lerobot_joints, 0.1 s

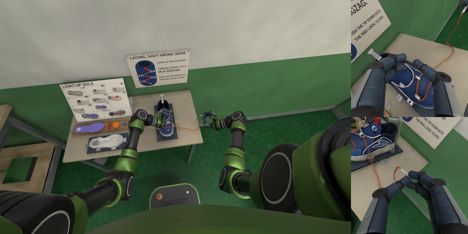R joints 28 3 81 47 -96 -16, 556 -269 167, 77 41 -49, 63 -63 45, 0, tips 0 -6 144, 12 6 146, -12 0 144. L joints -12 10 75 50 -78 7, 597 -33 179, 63 -57 -53, -77 -52 -36, 13, tips 0 16 146, 12 -15 146, -12 -14 146. Torso joints 834. Base. Head -8 60. Camera 100 -10 1003, 49 -7 -87, -14 -99 0
{"right_j1.pos": 28.0, "right_j2.pos": 3.0, "right_j3.pos": 80.9, "right_j4.pos": 46.8, "right_j5.pos": -96.1, "right_j6.pos": -16.3, "right_grip.pos": 0, "right_thumb_x.pos": 0.0, "right_thumb_y.pos": -6.4, "right_thumb_z.pos": 144.2, "right_index_x.pos": 11.5, "right_index_y.pos": 6.2, "right_index_z.pos": 146.1, "right_middle_x.pos": -11.5, "right_middle_y.pos": -0.3, "right_middle_z.pos": 143.8, "left_j1.pos": -11.9, "left_j2.pos": 9.6, "left_j3.pos": 75.0, "left_j4.pos": 50.4, "left_j5.pos": -78.0, "left_j6.pos": 7.4, "left_grip.pos": 11, "left_thumb_x.pos": 0.0, "left_thumb_y.pos": 15.9, "left_thumb_z.pos": 145.8, "left_index_x.pos": 11.5, "left_index_y.pos": -14.7, "left_index_z.pos": 146.3, "left_middle_x.pos": -11.5, "left_middle_y.pos": -14.4, "left_middle_z.pos": 146.3, "t1.pos": 834.2, "forward.pos": 0.0, "left.pos": 0.0, "turn_left.pos": 0.0, "pan.pos": -7.9, "tilt.pos": 60.0}

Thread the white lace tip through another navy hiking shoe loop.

{"right_j1.pos": 18.9, "right_j2.pos": 3.6, "right_j3.pos": 79.5, "right_j4.pos": 49.8, "right_j5.pos": -90.7, "right_j6.pos": -8.0, "right_grip.pos": 0, "right_thumb_x.pos": 0.0, "right_thumb_y.pos": 7.6, "right_thumb_z.pos": 137.3, "right_index_x.pos": 11.5, "right_index_y.pos": -11.5, "right_index_z.pos": 136.4, "right_middle_x.pos": -11.5, "right_middle_y.pos": -8.0, "right_middle_z.pos": 139.9, "left_j1.pos": -12.3, "left_j2.pos": 9.8, "left_j3.pos": 74.1, "left_j4.pos": 50.5, "left_j5.pos": -77.3, "left_j6.pos": 7.2, "left_grip.pos": 11, "left_thumb_x.pos": 0.0, "left_thumb_y.pos": 15.9, "left_thumb_z.pos": 145.2, "left_index_x.pos": 11.5, "left_index_y.pos": -14.8, "left_index_z.pos": 146.6, "left_middle_x.pos": -11.5, "left_middle_y.pos": -14.5, "left_middle_z.pos": 146.3, "t1.pos": 834.2, "forward.pos": 0.0, "left.pos": 0.0, "turn_left.pos": 0.0, "pan.pos": -7.8, "tilt.pos": 60.0}
